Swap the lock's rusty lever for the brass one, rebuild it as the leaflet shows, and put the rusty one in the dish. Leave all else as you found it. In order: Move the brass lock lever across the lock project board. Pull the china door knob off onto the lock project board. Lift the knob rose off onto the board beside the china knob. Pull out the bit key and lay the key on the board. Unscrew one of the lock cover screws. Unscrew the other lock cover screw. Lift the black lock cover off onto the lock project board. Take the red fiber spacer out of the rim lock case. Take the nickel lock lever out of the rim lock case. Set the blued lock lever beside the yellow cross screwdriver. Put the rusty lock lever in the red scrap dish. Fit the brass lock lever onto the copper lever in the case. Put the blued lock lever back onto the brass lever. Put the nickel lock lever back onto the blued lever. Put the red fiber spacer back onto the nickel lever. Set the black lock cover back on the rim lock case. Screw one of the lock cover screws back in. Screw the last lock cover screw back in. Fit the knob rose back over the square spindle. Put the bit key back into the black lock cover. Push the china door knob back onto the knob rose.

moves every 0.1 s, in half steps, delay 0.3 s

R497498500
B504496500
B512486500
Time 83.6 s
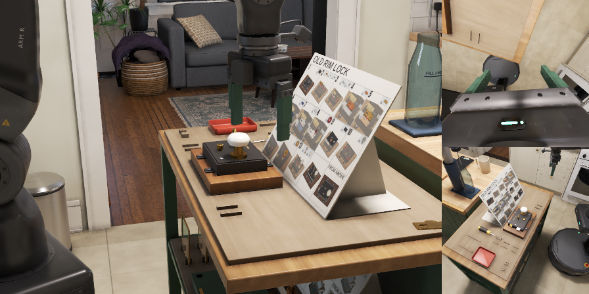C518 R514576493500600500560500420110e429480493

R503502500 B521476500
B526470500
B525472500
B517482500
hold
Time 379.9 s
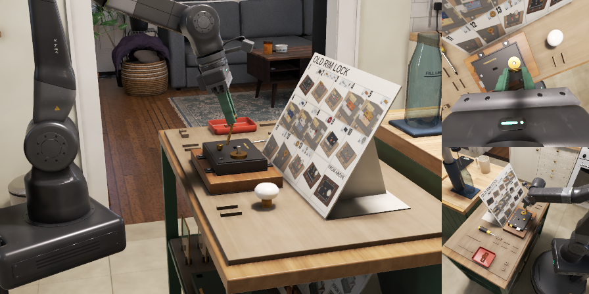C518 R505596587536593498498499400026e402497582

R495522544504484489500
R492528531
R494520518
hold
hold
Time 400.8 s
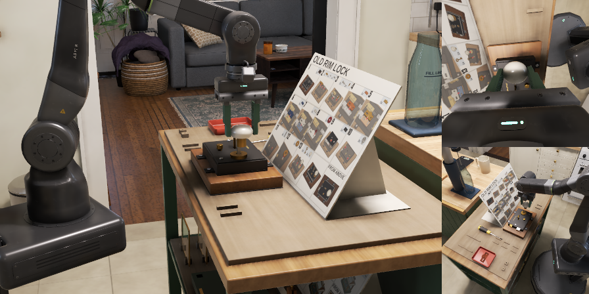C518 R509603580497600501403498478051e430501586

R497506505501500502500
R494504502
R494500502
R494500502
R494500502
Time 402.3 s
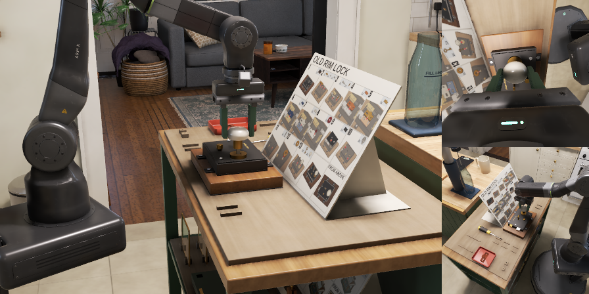C518 R508607585499600500402499479051e428501587

R500516500499500498500
R499516498
R499510498
hold
R498500501
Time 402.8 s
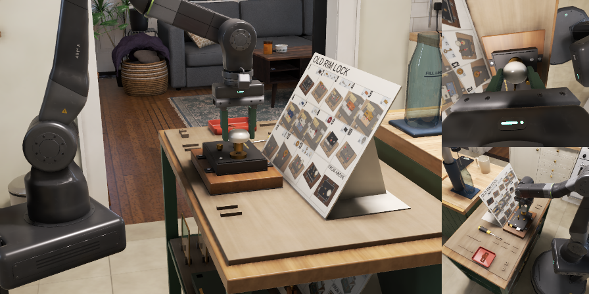C518 R508609585500600500402500479051e429501587

hold
hold
R498500501500500500519
hold
hold
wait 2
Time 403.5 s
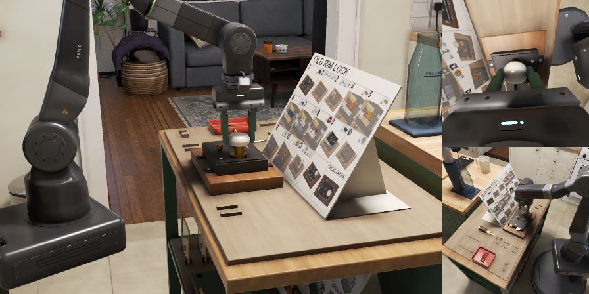C518 R508610585500600500402500479051e430501587

hold
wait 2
R497482500500500500540
R497462500
R489446502
R476438502
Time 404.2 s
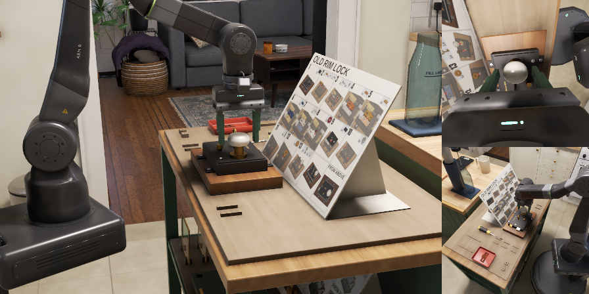C518 R508609585500600500402500479070e429501587

R451438505
R429446506
R417452508
R421458510
R440468507
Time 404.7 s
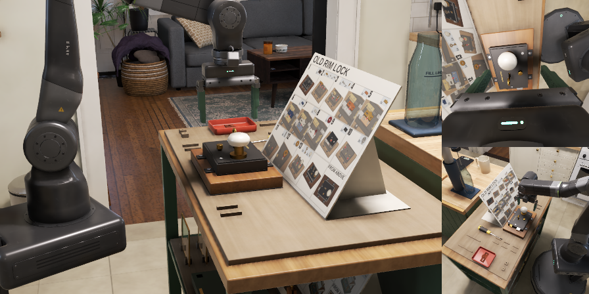C518 R498594586500600500402500479110e413498585

R459478504
R480490501
hold
R501500502
hold
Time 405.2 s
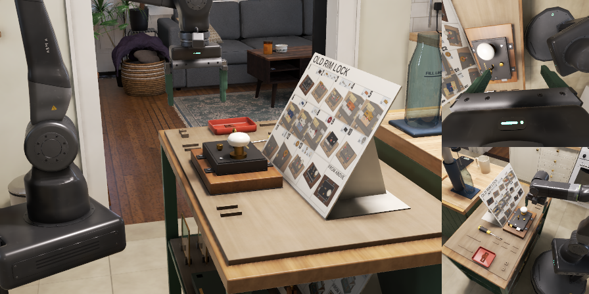C518 R484586587500600500402500479110e397497581

hold
hold
hold
hold
hold
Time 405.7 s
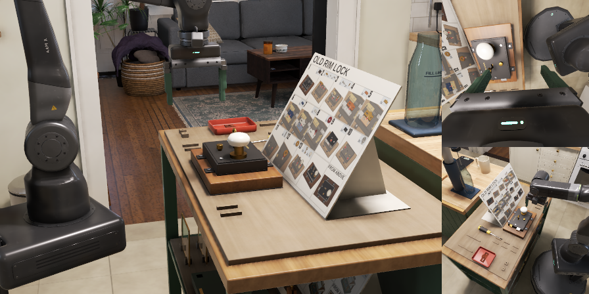C518 R484586587500600500402500479110e397497581

hold
hold
hold
hold
hold
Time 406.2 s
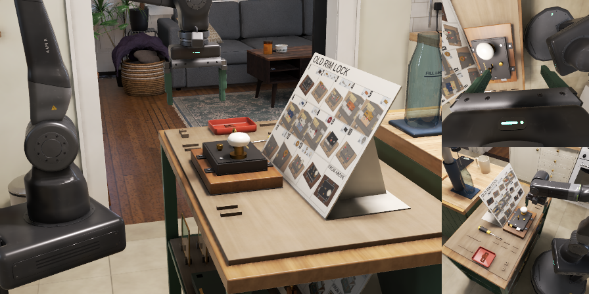C518 R484586587500600500402500479110e397497581

done
